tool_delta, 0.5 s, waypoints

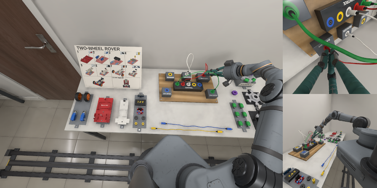R 474 690 521, -41 76 50, -90 -24 -37, 9. Base. Camera 780, 0 89 46, 100 0 0

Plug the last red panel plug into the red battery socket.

R499500498500500500491 B500500500
